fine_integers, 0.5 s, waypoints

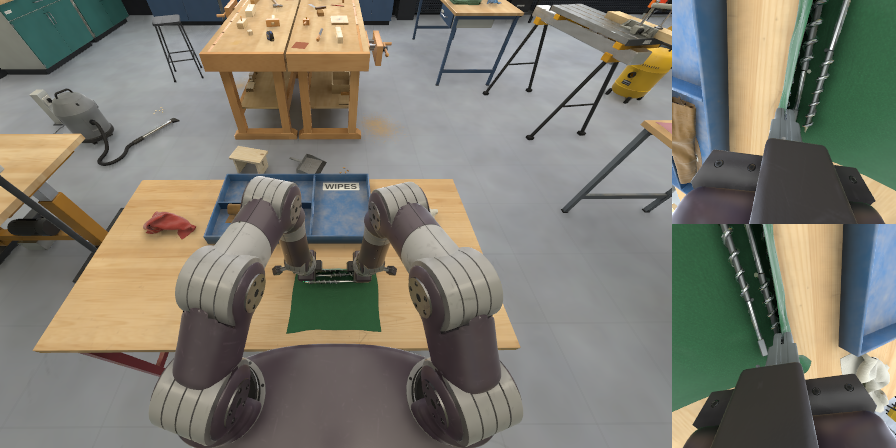R 458 -72 848, 37 9 -92, 93 1 38, 2. L 459 82 849, 37 -8 -93, -93 -1 -37, 2. Base. Head 0 52. Camera 18 0 1676, 61 0 -79, 0 -100 0
45768,-7212,84785,20104,20780,4916,188,45917,8207,84863,-20433,20541,-4775,175,0,0,0,-4,9086

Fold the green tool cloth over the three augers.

43104,-7245,84142,18956,19733,6576,4,43232,8306,84150,-19177,19605,-6392,0,-2,19,0,1,9085
